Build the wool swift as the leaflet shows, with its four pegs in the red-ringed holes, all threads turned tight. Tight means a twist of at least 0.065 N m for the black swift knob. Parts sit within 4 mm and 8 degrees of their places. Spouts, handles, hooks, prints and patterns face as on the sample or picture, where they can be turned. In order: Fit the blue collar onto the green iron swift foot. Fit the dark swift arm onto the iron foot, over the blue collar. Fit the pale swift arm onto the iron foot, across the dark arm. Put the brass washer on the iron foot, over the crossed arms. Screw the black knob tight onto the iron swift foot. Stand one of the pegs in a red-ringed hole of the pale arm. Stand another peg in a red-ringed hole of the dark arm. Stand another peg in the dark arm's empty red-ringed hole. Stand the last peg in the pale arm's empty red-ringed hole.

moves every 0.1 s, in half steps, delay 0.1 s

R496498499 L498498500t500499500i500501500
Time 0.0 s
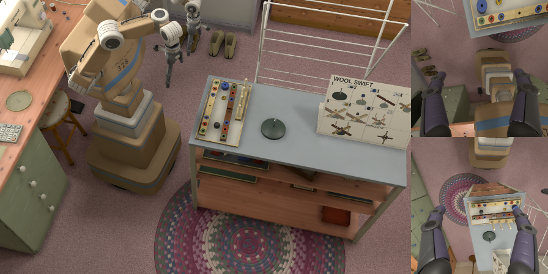C558 R468861559500600500536500593126t500426646i500574647e408807560 L488885627500600500464500407126t500575646i500426647e463809678

R491498488 Lt500488500i500512500
R485498469 L496498499
R475498444 Lt500489500i500511500
R466498423 Lt500493499i500510499
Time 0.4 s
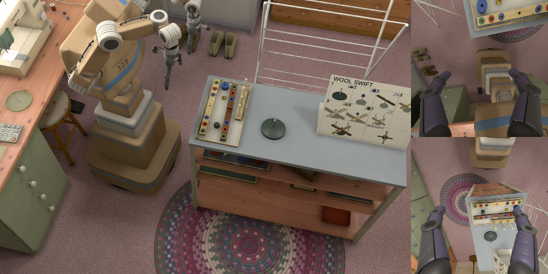C558 R466861553500600500536500593126t500426646i500574647e406805555 L488885627500600500464500407108t500563646i500438647e463809678

R461500410e481488443 Lt500494500i500511500
R460500404e498502445 Lt500495500i500511500
R458500403e498506445 Lt500494500i500512500
R458502413498500498500e485502442 Lt500493500i500512500
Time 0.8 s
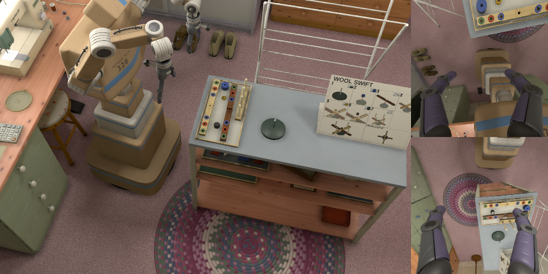C558 R458861534500600500536500593126t500426646i500574647e402803542 L487885626500600500464500407088t500555646i500451647e463809678

R472502447e486500464 Lt500492500i500512500
R486500483 Lt500492500i500512500
Lt500492500i500505500
Lt500492500i500505500
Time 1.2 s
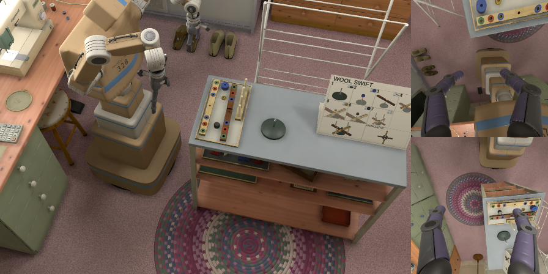C558 R455861527501600499536500593126t500426646i500574647e400803537 L487885626500600500464500407065t500546646i500464647e463809678

Lt500492500
Lt500499500i500502500
Lt500491499i500516497
R494498501 L496496501t500495500i500501500
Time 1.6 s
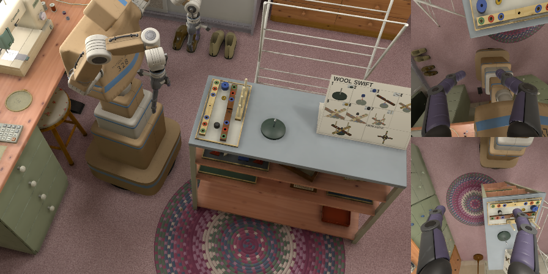C558 R455861527501600499536501593126t500426646i500574647e400803537 L487885626500600500464500407055t500539646i500468646e463809678

Lt500489499i500512498
L496496501t500499500i500493501
Lt500501500
hold
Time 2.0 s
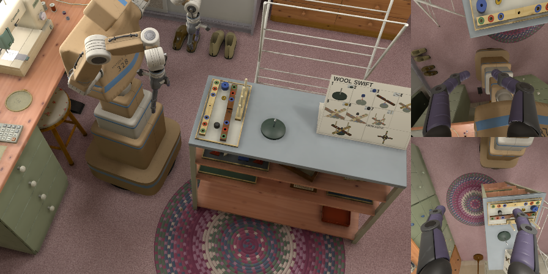C558 R455861527501600499536501593126t500426646i500574647e399803537 L487885626500600500464500407046t500533646i500470646e463809678

hold
L497496503
R496492501e505494505 L497490503e503496497
R496480501e505484505 L498480500e505488497
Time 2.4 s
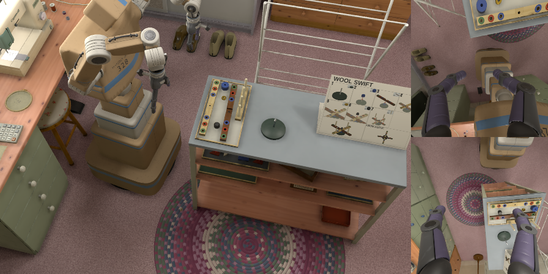C558 R455861527501600499536501593126t500426646i500574647e399802537 L487884627500600500464500407051t500534646i500466646e463809678

R497468503e505472503 L498468500e507478494
R497460503e505464505 L496460501e505468495
R496450501e508462510 L496450501e503462495
R496440501e506456509 L498440500e498456492
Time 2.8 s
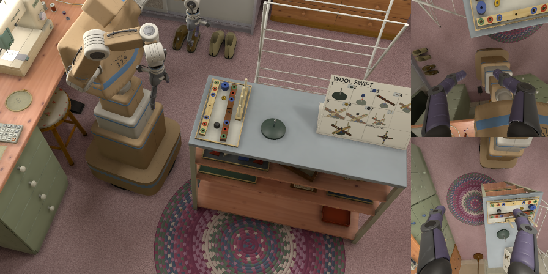C558 R455853527501600499536501593126t500426646i500574647e399795539 L487876626500600500464500407051t500534646i500466646e463802678

R497442503e503456505 L498442500e500456492
R496450501e504456501 L498450502e503458495
R498452500e504458501 L498452502e503460495
R498452500e504458501 L498450500e501458496
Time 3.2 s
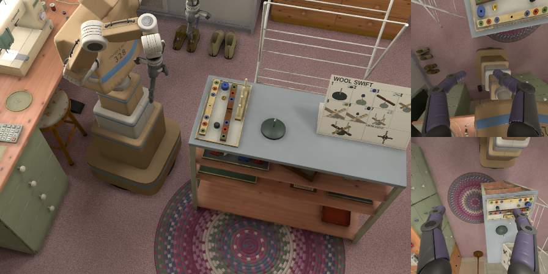C558 R454842527502600499536500593126t500426646i500574647e399785539 L487865627500600500464500407051t500534646i500466646e463793677

R498452500e504456501 L496452501e503458495
R496450501e502456502 L496452501e503458495
R496448501500500500500e502456502 L498450500e503458495
R496450501e502456502 L498452500e503460495
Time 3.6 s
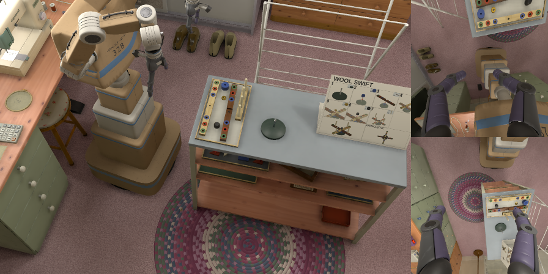C558 R454832527502600499536500593126t500426646i500574647e399775539 L487855626500600500464500407051t500534646i500466646e464784677

R496448501e503456503 L498452500e503458495
R497448503e501456504 L498452500e503458495
R497446503500500500500e501454504 L496450501e503458495
R496448501e503454503 L496450501e505458495
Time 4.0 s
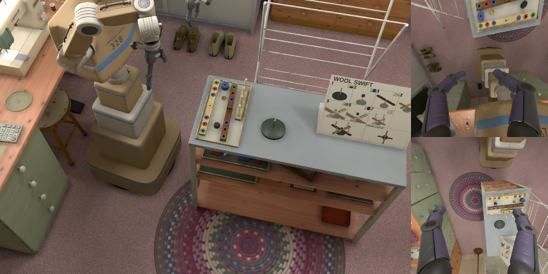C558 R454821528502600499536500593126t500426646i500574647e398765540 L487845626500600500464500407051t500534646i500466646e464774677

R496450501e502456502 L497452503e505460495
R496454501e505456503 L498456502e507462496
R496460501e501456494 L498464500e512466497
R496474501e501470494 L498476500e512480497
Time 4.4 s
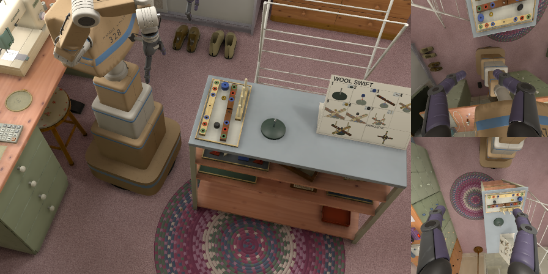C558 R454812527502600499536500593126t500426646i500574647e398755539 L487837626500600500464500407051t500534646i500466646e466766677

R497486503 L496486501e507494496
hold
hold
hold
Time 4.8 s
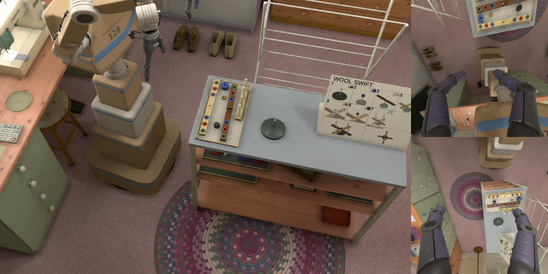C558 R454811527502600499536500593126t500426646i500574647e398753539 L487836626500600500464500407051t500534646i500466646e467765677

hold
R496498501 B500499500
B502495500
B506488500
B510480500
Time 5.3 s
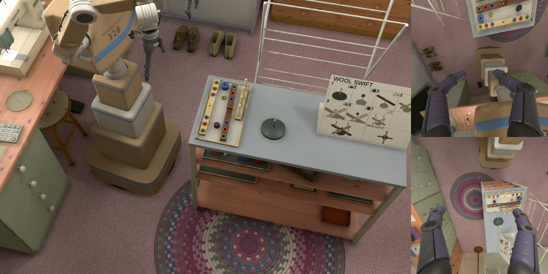C558 R454811527502600499536501593126t500426646i500574647e398753536 L487835626500600500464500407051t500534646i500466646e467765674

B513472500
B516466500
B519460500
B522453500
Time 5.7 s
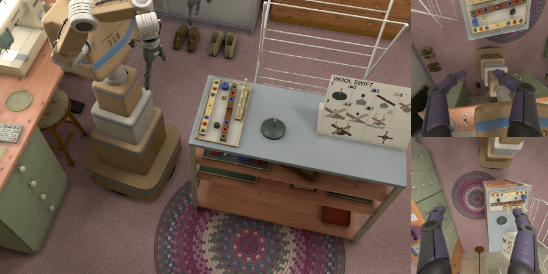C558 R455811513502600499536500593126t500426646i500574647e399753521 L488836612500600500464500407051t500534646i500466646e468765659

B524448500
B527443500
B528441500
B530437500
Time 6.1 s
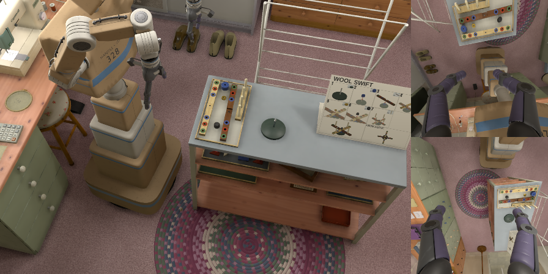C558 R457811488502600499536500593126t500426646i500574647e401753496 L490835587500600500464500407051t500534646i500466646e470765634

B531434500
B532433500
B532431500
B531433500
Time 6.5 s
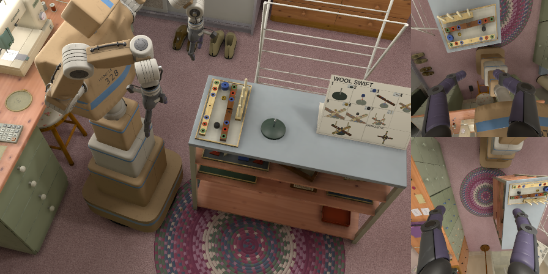C558 R459811458502600499536500593126t500426646i500574647e403753466 L492835557500600500464500407051t500534646i500466646e472765604

B531434500
B531435500
L498498502 B529439501
B527443501
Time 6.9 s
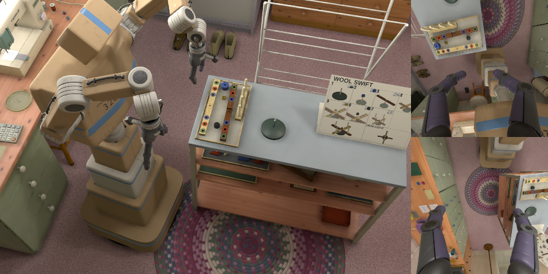C558 R461811428502600499536500593126t500426646i500574647e405753436 L494835527500600500464500407051t500534646i500466646e474765574

B524448500
B522451499
B521456497
B518464499
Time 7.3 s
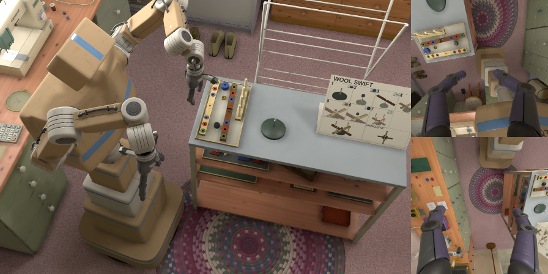C558 R458810405503600500536499593126t500426646i500574647e407753421 L491833504501600501464501407051t500534646i500466646e475765558

R538502522497500503500 B514472501
R517494511 B510480502
R498490498 B506486501
B503493500
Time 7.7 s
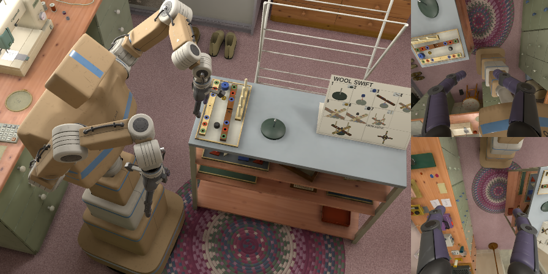C558 R464811393502600498536501593126t500426646i500574647e411754408 L497835492499600500464500407051t500534646i500466646e478766545

B502498500
R513498501 B504499501
B509498503
R516496496500500500500 B514497503
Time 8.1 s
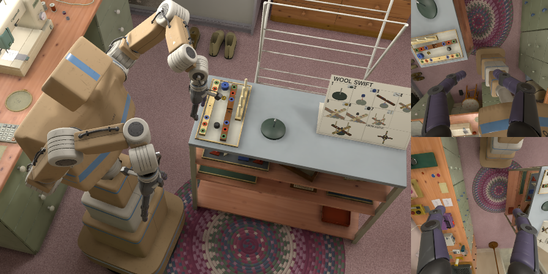C558 R463811392503600498536501593126t500426646i500574647e414755407 L497835490500600500464500407051t500534646i500466646e479767543

R512496489 B519496504
B524495505
B528494506
B531494506
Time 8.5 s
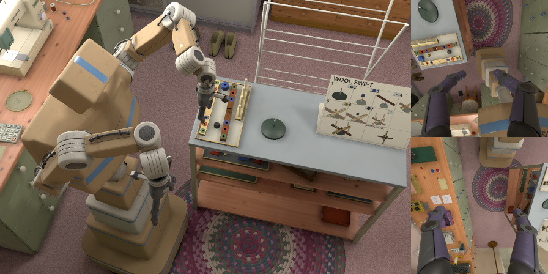C558 R472811386503600499534500594126t500426646i500574647e422755402 L504835486500600500465500406051t500534646i500466646e486766539

B534493506
B537492507
R508496498500502500500 B539492508
B543493511
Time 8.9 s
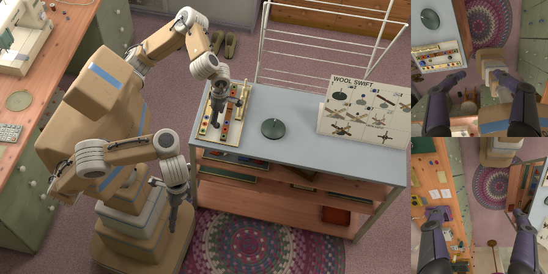C558 R484810382503600498533501594126t500426646i500574647e432755396 L514835482500600500467500406051t500534646i500466646e495766533

B545493511
B546491509
R514506460 B546490508
B547489508
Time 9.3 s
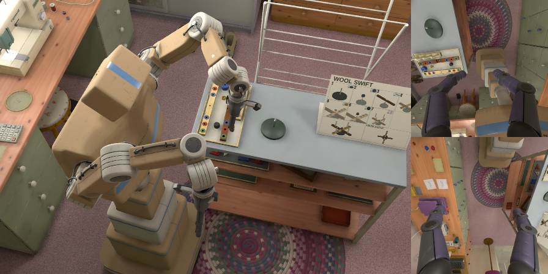C558 R507811376504600500528499596126t500426646i500574647e458756381 L533836474500600500470500405051t500534646i500466646e513767518

R497494488498506498500 L500496500 B546489508
B545490509
R509496504500498500500 B544491509
B544491508
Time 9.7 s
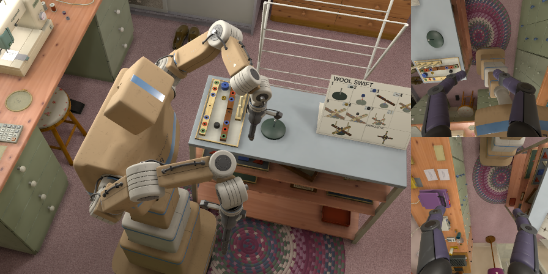C558 R524810365505600498528500596126t500426646i500574647e475755371 L549835467501600500472500404051t500534646i500466646e528767511

B542491508
B539491508
R506496499 B537492508
R504496501 B535493507
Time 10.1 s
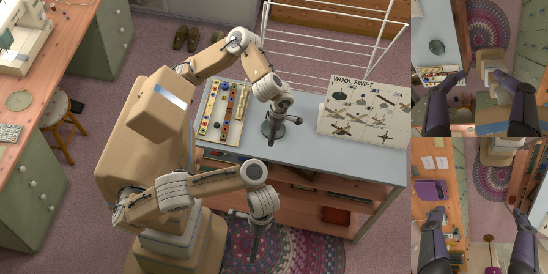C558 R541811360504600498526500597126t500426646i500574647e488756366 L563835462500600500474500403051t500534646i500466646e539767506

B531494506
B527494505
B525496503
R477494505500500500500 B521497503
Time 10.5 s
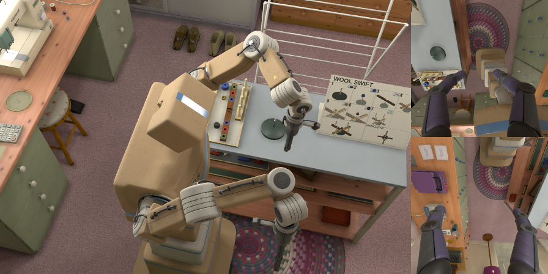C558 R559811354503600499524500597126t500426646i500574647e501754357 L579836456499600500476500403051t500534646i500466646e551766503

R467496509500500500500 L474496510 B515497503
R473502508 B509497503
B505498502
R498510500500500502500
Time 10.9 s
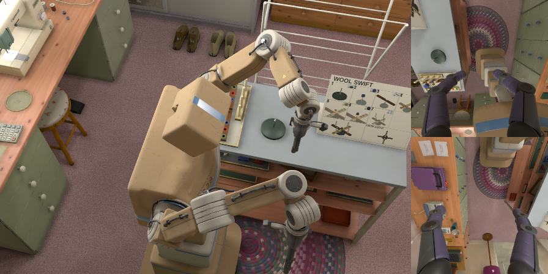C558 R562809353503600499523500597126t500426646i500574647e504753354 L581834455500600500477500403051t500534646i500466646e555765503

hold
hold
hold
hold
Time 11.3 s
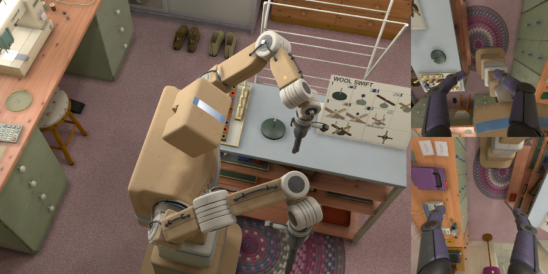C558 R563810353502600499523500597126t500426646i500574647e505753355 L582835455500600500477500403051t500534646i500466646e555765503

hold
hold
hold
L507518513e499500504
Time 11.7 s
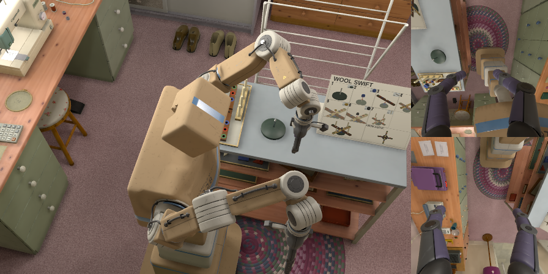C558 R562810353502600499523500597126t500426646i500574647e505753355 L582835455500600500477500403051t500534646i500466646e555765502

L518534527500498500500e502502516
L530554544500492500500e506506525
L542572560500484500500e512518536
L548584575500474498500e523534546
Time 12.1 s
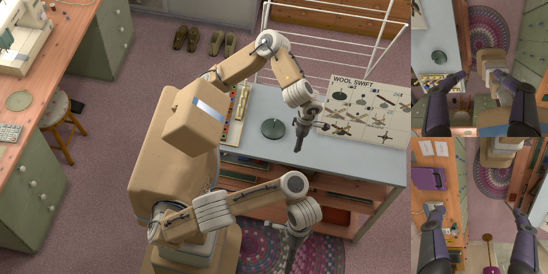C558 R562810352502600499523500597126t500426646i500574647e505753355 L585841460499600500479500402051t500534646i500466646e555766506

L550586585500464498500
L545584590500456498500
R494504501 L541582589500452498500
L535576591500452498500
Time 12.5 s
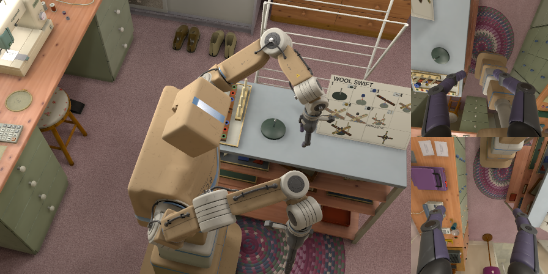C558 R563810353502600499523500597126t500426646i500574647e505753355 L597860479499600500507500400051t500534646i500466646e562778520

L529572592502452500500
L523566591502452500500
L519564592502452498500
L513562595502452498500
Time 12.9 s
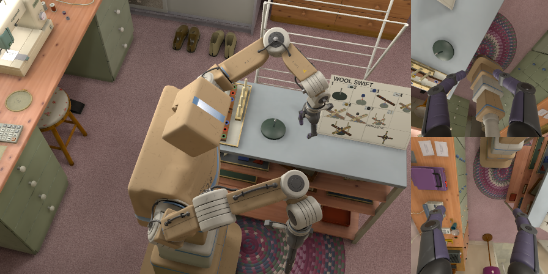C558 R563810353502600499523500597126t500426646i500574647e505753355 L603875498499600500541500409051t500534646i500466646e563789532

L507556597502452498500
L501552596502454500500e487544550
L496550593500454500500e485552551
L490548594500454500500
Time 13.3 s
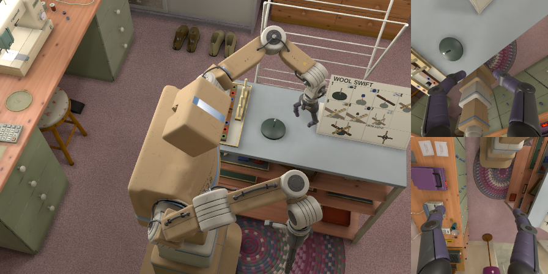C558 R563810353502600499523500597126t500426646i500574647e505753355 L605886519499600500570500428051t500534646i500466646e560799543

L487544595502452498500
L479540597502452498500
L474538594502452500500
L468536593502452500500
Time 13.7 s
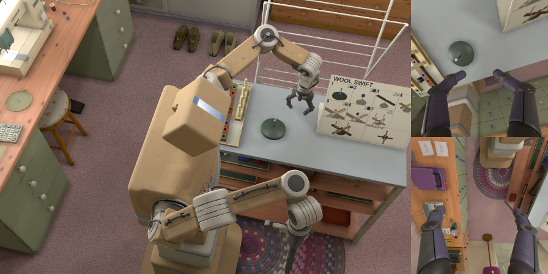C558 R563810353502600499523500597126t500426646i500574647e505753355 L602895539500600499590500456051t500534646i500466646e553806553

L463534592502452500500e460534542
L457530592502452500500
L452526589502452500500
L447524586500454500500
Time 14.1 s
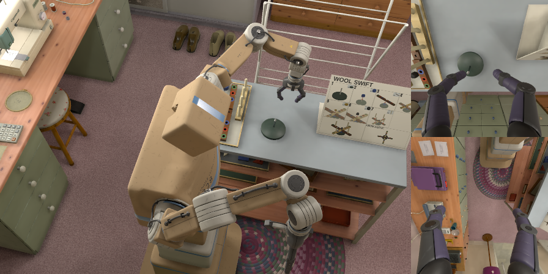C558 R563810353502600499523500597126t500426646i500574647e505753355 L594902558500600500599500489051t500534646i500466646e544813562

L441524585500452500500
L436520578502454500500
L430518579502452500500
L426516574502452500500
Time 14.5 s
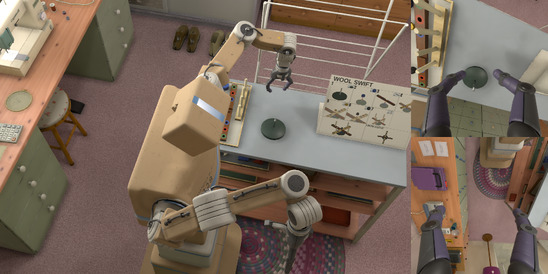C558 R563810353502600499523500597126t500426646i500574647e505753354 L582907576500600500597500524051t500534646i500466646e532817568

L424514570500452500500
L417512568500452500500
L410512565500454500500e436510518
L399510562502458500500e430498518
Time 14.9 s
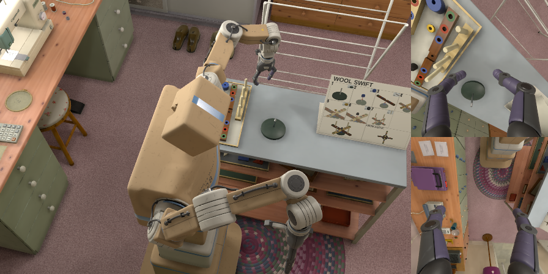C558 R562810353502600499523500597126t500426646i500574647e505753354 L566909591500600499583500556051t500534646i500466646e518821572

L385508565502464502500e425490511
L380508558502478500500
L378518552502490500500
L392544539
